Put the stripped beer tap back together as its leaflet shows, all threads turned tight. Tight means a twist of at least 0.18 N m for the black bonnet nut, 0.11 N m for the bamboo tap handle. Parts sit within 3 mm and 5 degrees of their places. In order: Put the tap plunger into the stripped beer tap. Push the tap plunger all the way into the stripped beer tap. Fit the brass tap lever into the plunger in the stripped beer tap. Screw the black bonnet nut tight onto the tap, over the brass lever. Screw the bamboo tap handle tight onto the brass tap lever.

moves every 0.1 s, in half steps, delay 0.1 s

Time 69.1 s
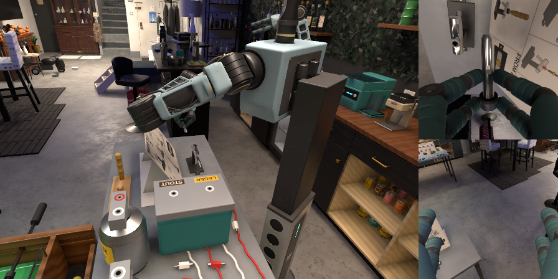C530 R562524601410535525529507596112t519434631i519566631m481566631r481434631e633573560 L478623504486596524405494468007t519512630i519488630m481485631r481516631e459577423

L577600580456510497500
L563590564461510500500
L543572541475508501500
L524550519487506500500
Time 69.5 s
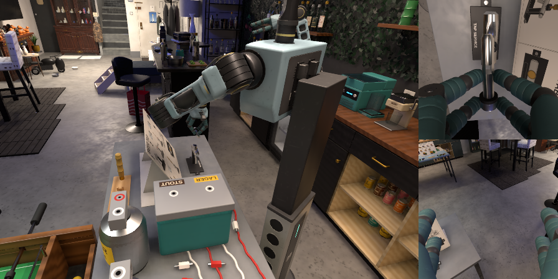C530 R562525601410536525529507595112t519434631i519566631m481566631r481434631e633573560 L491639518488599502404489475007t519512630i519488630m481485631r481516631e469584447

L510530505
hold
L499504498
hold
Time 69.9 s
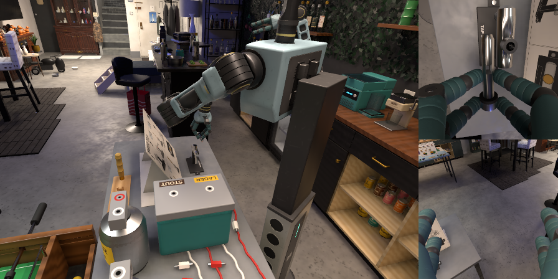C530 R561524600410535525529507596112t519434631i519566631m481566631r481434631e633573560 L493645519488599498403488478007t519512630i519488630m481485631r481516631e471585449

Li500514494r500481491
hold
hold
hold
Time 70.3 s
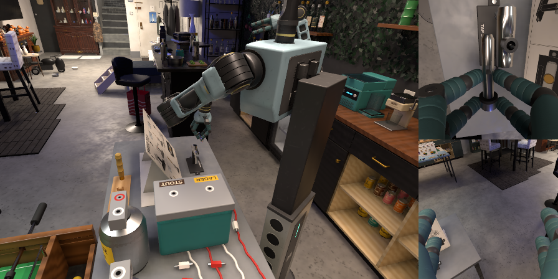C530 R562525601410535525529507596112t519434631i519566631m481566631r481434631e633573560 L493645519488599498403488478007t519511630i519488630m481485631r481516631e471585449

L498498494
L498498494
L498498494
hold
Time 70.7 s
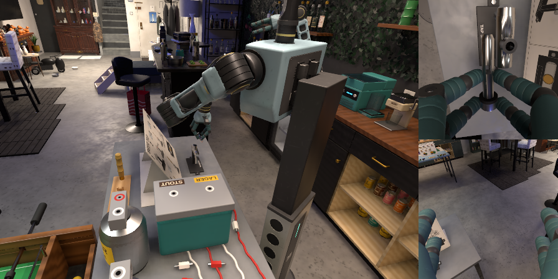C530 R562525601410535525529507596112t519434631i519566631m481566631r481434631e633573560 L493645519488599499403488478007t519511630i519488630m481485631r481516631e471585449

hold
hold
L485508512
L471518530499500503500
L457524546
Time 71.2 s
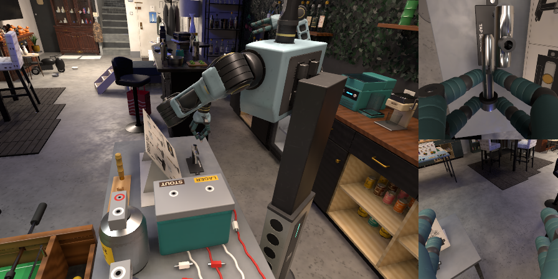C530 R562524601410535525529507596112t519434631i519566631m481566631r481434631e633573560 L491646521488599498403487478007t519511630i519488630m481485631r481516631e471584450

L453528552500498504500
L454530547
L460532541
L474536523
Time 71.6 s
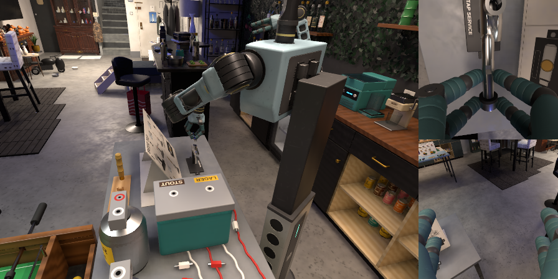C530 R562525601410535525529507596112t519434631i519566631m481566631r481434631e633573560 L483651530486599497404486477007t519511630i519488630m481485631r481516631e475583457

L486536509
L497530499
L499522496
L500512496
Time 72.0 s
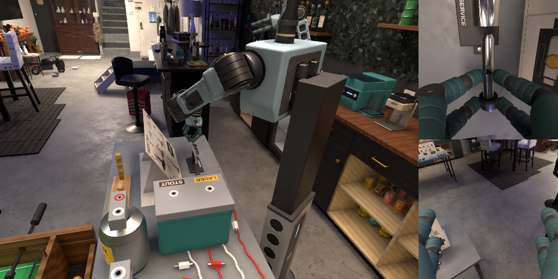C530 R562525601410535525529507596112t519434631i519566631m481566631r481434631e633573560 L482657531486599497404485477007t519511630i519488630m481485631r481516631e478584459

hold
hold
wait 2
L502498493
L504498488
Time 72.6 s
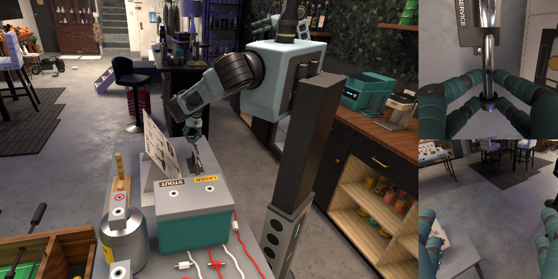C530 R562525601410535525529507596112t519434631i519566631m481566631r481434631e633573560 L482658531486599498404485477007t519511630i519488630m481485631r481516631e478585459

L504498483
L504498482
L504498482
L504500483
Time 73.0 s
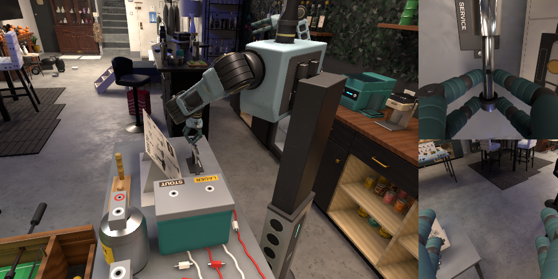C530 R562525601410535525529507596112t519434631i519566631m481566631r481434631e633573560 L482658529486599498404485477007t519511630i519488630m481485631r481516631e476585456

L503500484
L503498484
L504498483
L504498483
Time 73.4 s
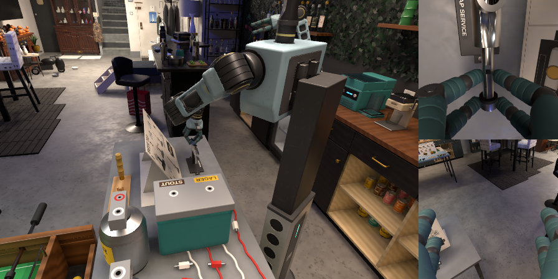C530 R562525601410535525529507596112t519434631i519566631m481566631r481434631e633573560 L483658527486599498404486477007t519511630i519488630m481485631r481516631e475586454

L504498483
L504498483
L504498483
L503500484
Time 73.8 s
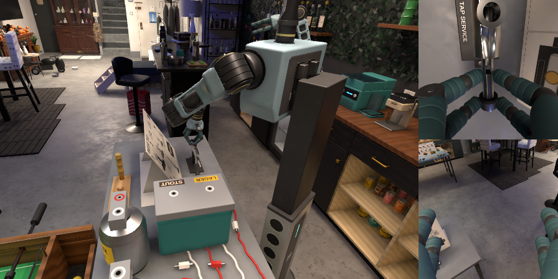C530 R562525601410535525529507596112t519434631i519566631m481566631r481434631e633573560 L483658524486599498404485477007t519511630i519488630m481485631r481516631e474586452

hold
hold
L500498496t500493498m500519491r500480491
hold
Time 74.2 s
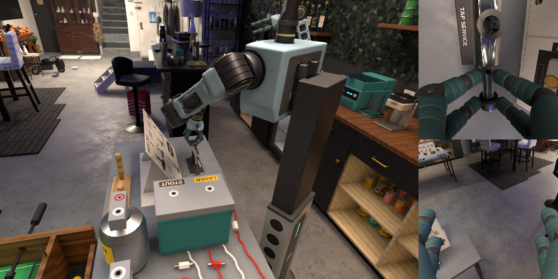C530 R562525601410535525529507596112t519434631i519566631m481566631r481434631e633573560 L484658523486599498404485477007t519511630i519488630m481485631r481516631e474586451

hold
hold
Lt500496498i500507497m500510496r500490496
Lt500500499i500501500m500500501r500500499
Lt500502500i500498500m500498500r500502500
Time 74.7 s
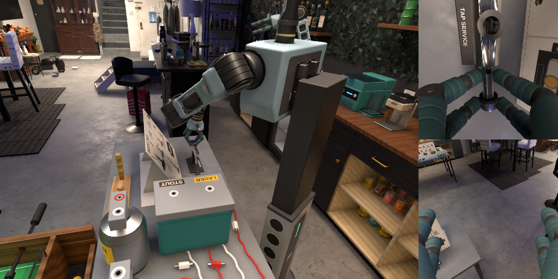C530 R562525601410535525529507596112t519434631i519566631m481566631r481434631e633573560 L484658523486599498404485477008t519512631i519488630m481485631r481517631e474586451

Lt500503500i500497500m500497500r500502500
hold
Lr500501500
L499500503t500506500i500495500m500495500r500503500
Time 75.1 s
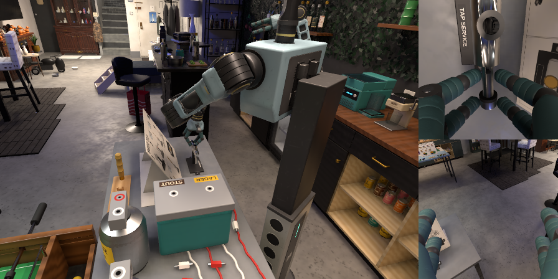C530 R562525601410535525529507596112t519434631i519566631m481566631r481434631e633573560 L484658523486599498404485477014t519515630i519485631m481482631r481519631e474586451

L495500515t500506500i500494500
L492498524508500499500t500506500i500494500r500503500
L491498527524500495500
L490496525537500490500
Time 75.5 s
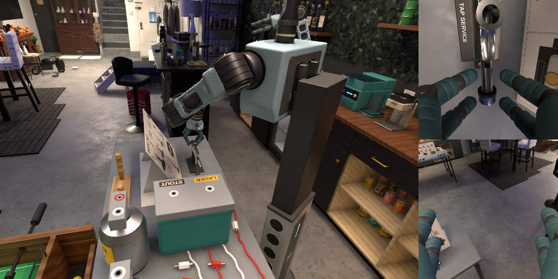C530 R562525601410535525529507596112t519434631i519566631m481566631r481434631e633573560 L483658526486599500404486477026t519521630i519479631m481478631r481522631e474586452

L488496519544500488500
L490494514539500490500t500491500i500504500m500506499r500495500
L493496509525500493500
Lt500496500i500504500m500505500
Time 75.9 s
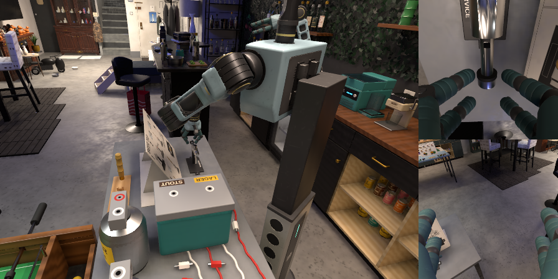C530 R561524600410535525529507596112t519434631i519566631m481566631r481434631e633573560 L481657530492597522403498475022t519518631i519479631m481480631r481520631e471588444

Lt500500501i500501500m500504500r500495500
Lt500501500i500499500m500504500r500495500
Lt500499499i500502499m500502499r500498499
Lt500494497i500509497m500507497r500494497
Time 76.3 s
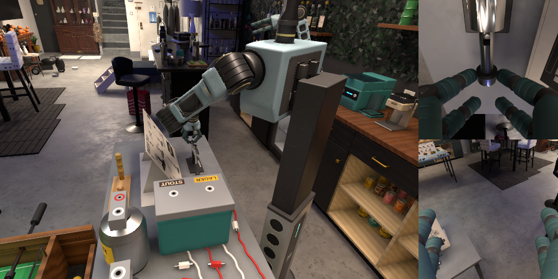C530 R562525601410535525529507596112t519434631i519566631m481566631r481434631e633573560 L481657531493597525403500475020t519516631i519480631m481485631r481515631e471588444

Lt500490497i500516495m500513495r500488495
Lt500489496i500517494m500514494r500487494
L502496493504500500500t500490497m500509496r500491496
L502494489507500502500r500494498
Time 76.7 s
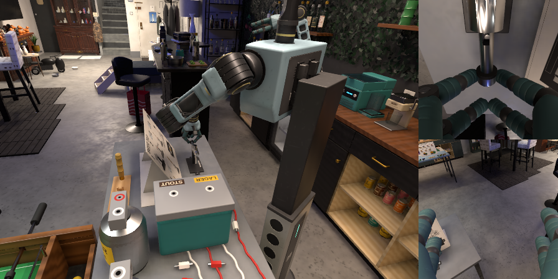C530 R562525601410535525529507596112t519434631i519566631m481566631r481434631e633573560 L481657531493597525403500475015t519514630i519482630m481494627r481506627e471588443

L503494484507500502500m500505498
L503496484506500500500
L503498484
L503498486
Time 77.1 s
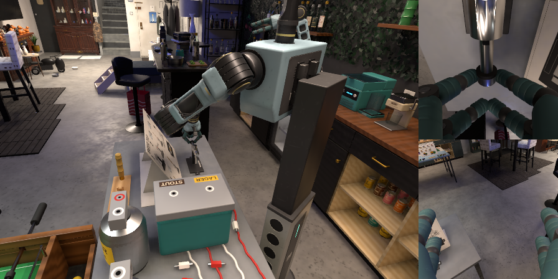C530 R562525601410535525529507596112t519434631i519566631m481566631r481434631e633573560 L481657529493596529403501475015t519514630i519482630m481494627r481506628e470588439

L503498486
L503500484
L503500484
L504500483
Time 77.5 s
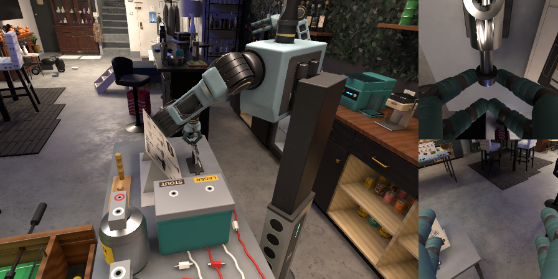C530 R562525601410535525529507596112t519434631i519566631m481566631r481434631e633573560 L482657527493595529403501475015t519514630i519482631m481494627r481506628e469588437

L504500483e493494494
L504500483
L503498484
L503498484
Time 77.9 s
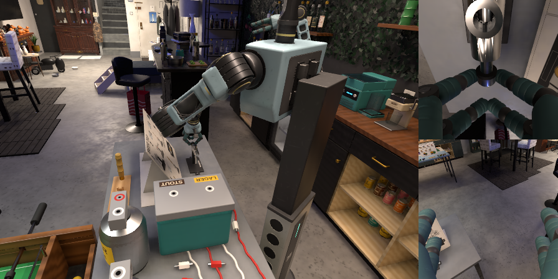C530 R562525601410535525529507596112t519434631i519566631m481566631r481434631e633573560 L483657525493595529403501475015t519514630i519482631m481494627r481506628e468588436

L503500484
L504500483
L504500483
L504500483
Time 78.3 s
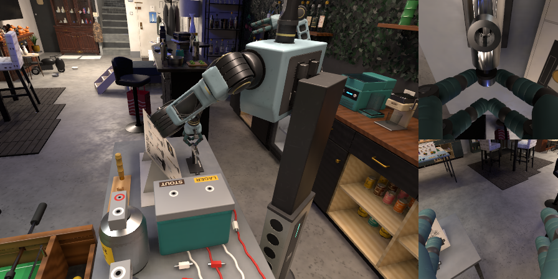C530 R562525601410535525529507596112t519434631i519566631m481566631r481434631e633573560 L483657523493595529403501475015t519514630i519482631m481494627r481506628e468588434

L503500484
L503500486
hold
hold
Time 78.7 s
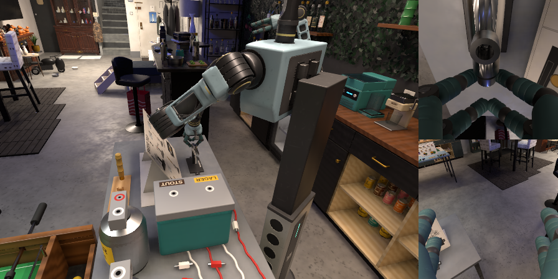C530 R562525601410535525529507596112t519434631i519566631m481566631r481434631e633573560 L484657521493595529403501475015t519514630i519482631m481494627r481506628e468588432

hold
hold
L500498494t500493497i500513496m500504498r500496498
Lt500498499i500504499m500501499r500499499
Lt500501500i500499500m500499500r500501500
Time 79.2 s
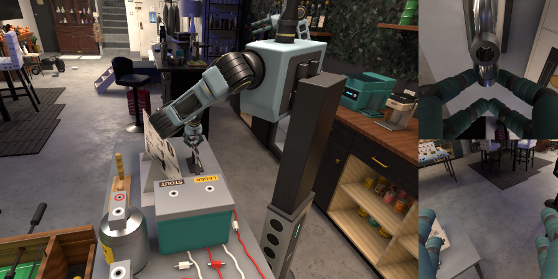C530 R562525601410535525529507596112t519434631i519566631m481566631r481434631e633573560 L484657521493595529403501475016t518514630i519482631m481494627r481506628e468588432

Lt500503500i500497499m500497500r500503500
Lt500505500i500496499m500495500r500505500
L501498497t500506500i500495500m500490502r500510502
Lm500490503r500511503
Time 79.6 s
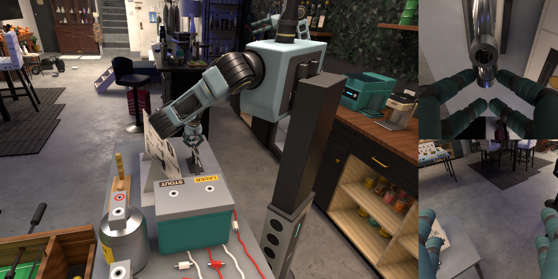C530 R562525601410535525529507596112t519434631i519566631m481566631r481434631e633573560 L484657520493595529403501475024t518518630i519478630m481490628r481510628e468588432

Lt500503501i500500501m500491503r500509503
Li500502501m500494502r500506502
Li500502500
L502498499r500502500
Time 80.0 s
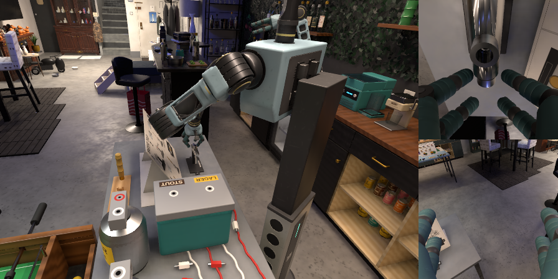C530 R562525601410535525529507596112t519434631i519566631m481566631r481434631e633573560 L484656520493595529403501475029t518522631i519477631m481480631r481520631e468588432

hold
Lm500499500r500501500
L499500498
hold
hold
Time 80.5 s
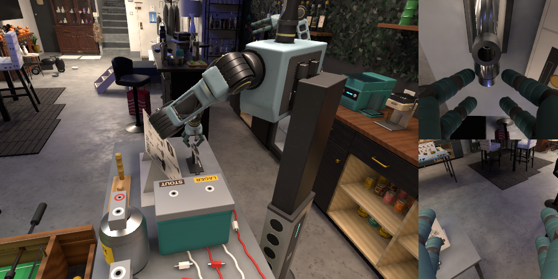C530 R562525601410535525529507596112t519434631i519566631m481566631r481434631e633573560 L484656521493595529403501475028t518522631i519478631m481478631r481522631e468588432

hold
Lt500494500i500505500m500505500r500495500
hold
Lt500494500i500505500m500505500r500495500
Lt500495500i500505500m500505500r500495500
Lt500498499i500503499m500502499r500498499
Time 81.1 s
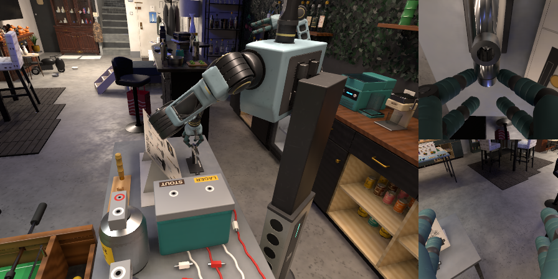C530 R562525601410535525529507596112t519434631i519566631m481566631r481434631e633573560 L484656521493595529403501475018t518516631i519481631m481483631r481517631e468588432

Lt500495497i500509497m500507497r500493497
Lt500491496i500515494m500512495r500488495
Lt500490496i500517493m500513495r500487495
Lt500490496
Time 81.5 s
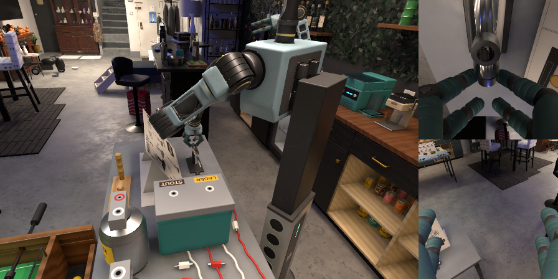C530 R562525601410535525529507596112t519434631i519566631m481566631r481434631e633573560 L484657521493595529403501475015t518514630i519483631m481492628r481508628e468588432

hold
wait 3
L500498496
hold
hold
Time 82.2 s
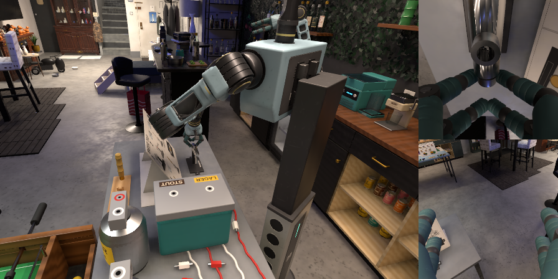C530 R562525601410535525529507596112t519434631i519566631m481566631r481434631e633573560 L484656521493595529403501475015t518514630i519483631m481494627r481506627e468588432

L500500496500500496500
L499500496502500489500
L497498497505500485500
L496498495504500483500
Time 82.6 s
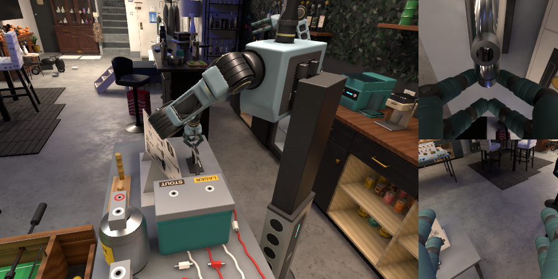C530 R562525601410535525529507596112t519434631i519566631m481566631r481434631e633573560 L484657521498595530403506475015t518514630i519483631m481494627r481506627e467587431

L497498497504500483500
L497500497504500483500
L498500494504500488500
L499500492504500492500
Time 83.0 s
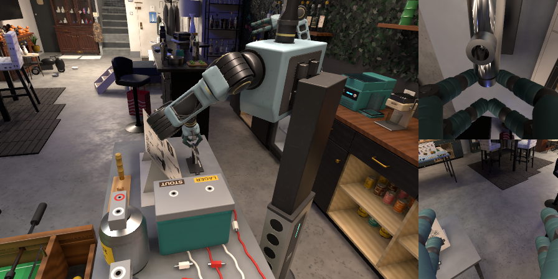C530 R562525601410535525529507596112t519434631i519566631m481566631r481434631e633573560 L483657521507594532404516475015t518514630i519483631m481494627r481506627e467587429

hold
hold
hold
L502498493t500493498i500513495m500504498r500496498
Lt500498499i500504498m500501499r500499499
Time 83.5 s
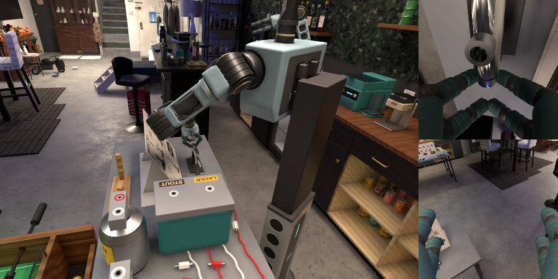C530 R562525601410535525529507596112t519434631i519566631m481566631r481434631e633573560 L483657520508594533405517475015t518514630i519483631m481494627r481506627e467587428

Lt500501500i500499500m500499500r500501500
Lt500503500i500497500m500497500r500503500
Lt500505500i500495500m500495500r500505500
Lt500506500i500495500m500490502r500510502
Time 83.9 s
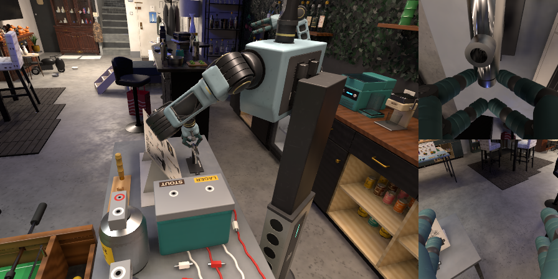C530 R562525601410535525529507596112t519434631i519566631m481566631r481434631e633573560 L484657520508594533405517475020t518517630i519480631m481492627r481508627e467587428

L499498498m500490503r500511503
Li500501500m500491503r500509503
Li500501500m500494502r500506502
L501494497t501502501i500499500m500494501r500506501
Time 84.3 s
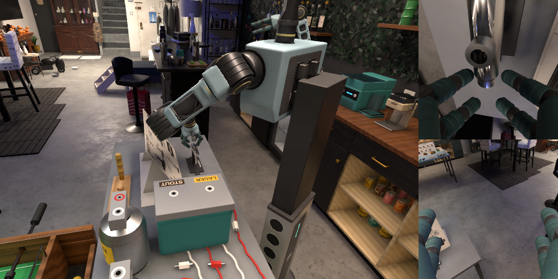C530 R562525601410535525529507596112t519434631i519566631m481566631r481434631e633573560 L483656520508594533405517475029t518522630i519477631m481481630r481519630e466587428

L500474496
L497446493499498503500i500499500
L489412481497492510500
L477386466496488518500r500500501
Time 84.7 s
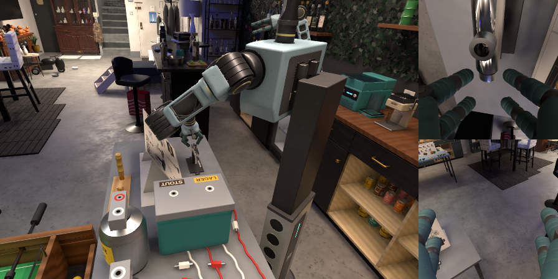C530 R562525601410535525529507596112t519434631i519566631m481566631r481434631e633573560 L483651519507594533405516474031t519524631i519476631m481477631r481524631e464585427

L463372448495480526500r500499500
L451370431493474528500t500498500i500501500m500501500
L437376419493468522500t500499500
L426384412497466514500t500498500r500499500
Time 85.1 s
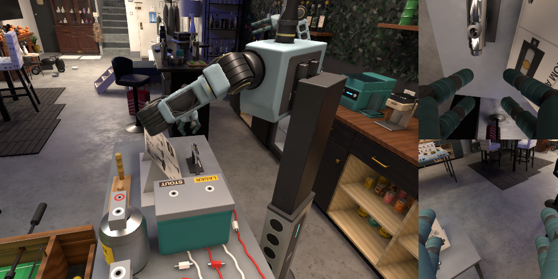C530 R562525601410535524529507596112t519434631i519566631m481566631r481434631e633573560 L476630511490595530407502463030t519523631i519476631m481477631r481523631e459576419

L415394406496464506500t499500500i500501500
L410404402496460501500t500499500
L400418399498456501500i500501500m500501500r500499500
L391430398498454501500t500498500
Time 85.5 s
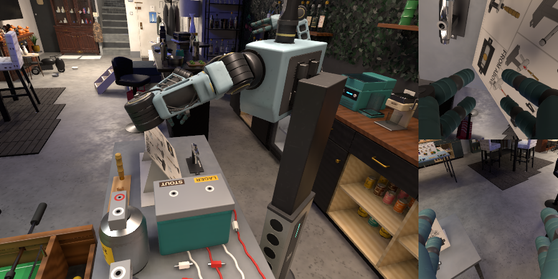C530 R562525601410535524529507596112t519434631i519566631m481566631r481434631e633573560 L462612495480595525418498443028t519522631i519477631m481477631r481522631e456565405

L383448399500454500500t500499500i500501500m500501500
L377464401501454502500t500499500r500499500
L373486402501454502500i500501500m500501500
L372506403501456504500t500499500
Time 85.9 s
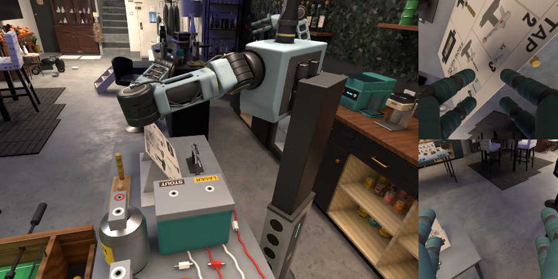C530 R562524601410535524529507596112t519434631i519566631m481566631r481434631e633573560 L441604479474595520436498423026t519521631i519478631m481478631r481522631e460555390

L375528402500458504500i500501500m500501500r500499500
L383548399500462504500t500499500
L399568395500464504500i500502500m500501500r500499500
L414582391500466504500t500499500i500501500
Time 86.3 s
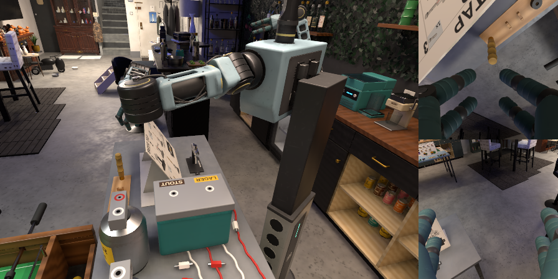C530 R561525601410535525529507596112t519434631i519566631m481566631r481434631e633573560 L420609462469594513456498410024t519520631i519479631m481479631r481521631e463550383

L438594387500468504500i500501500m500501500r500499500
L462602382499468503500i500501500r500499500
L485608382498468501500
L502610382499470498500
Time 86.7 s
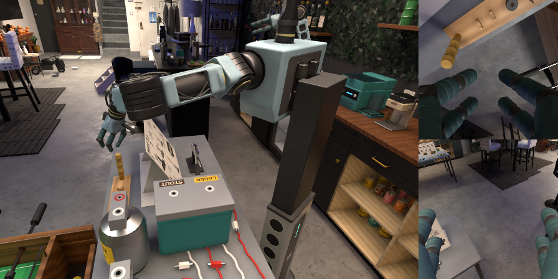C530 R561524600410535525529507596112t519434631i519566631m481566631r481434631e633573560 L409625443466594506474497403022t519519631i519480631m481480631r481520631e466547378

L518610382501470497500
L525606386502472499500
L531592401503476501500
L530574420504480500500
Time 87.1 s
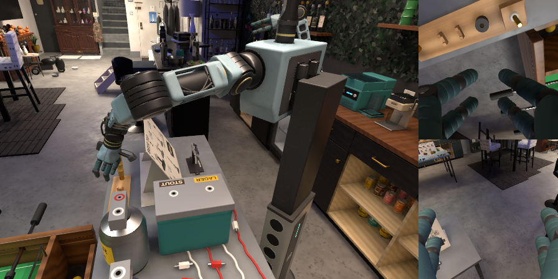C530 R561524600410535525529507596112t519434631i519566631m481566631r481434631e633573560 L411644423466594501492498400022t519519631i519481631m481480631r481519631e468545376

L523550448
L515532471502492499500
hold
hold
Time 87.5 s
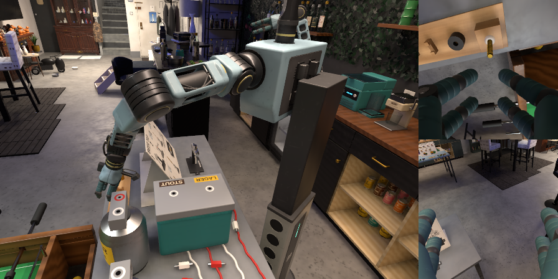C530 R561524600410535525529507596112t519434631i519566631m481566631r481434631e633573560 L414653415466594500499500400022t519519631i519481631m481480631r481519631e469546376

L502500499
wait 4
L503498501
hold
hold
